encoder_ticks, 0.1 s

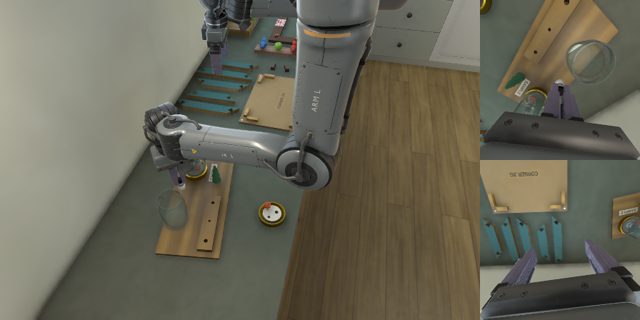R joints -23 4 -3 123 13 -100 -8, 298 -255 1047, 0 0 -100, 0 100 0, 94. L joints -6 6 -17 91 -32 -83 -12, 354 133 929, 0 0 -100, 88 48 0, 10. Torso joints 703. Base. Camera 83 683 1657, 12 -65 -75, -99 -14 -4
1790,2094,2009,3447,2200,906,1952,94,1981,2113,1859,3089,1679,1106,1915,10,703,0,0,2048

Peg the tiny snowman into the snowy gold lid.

1789,2094,2008,3448,2200,906,1953,94,1902,2130,1859,3173,1703,1094,1960,0,703,0,0,2048
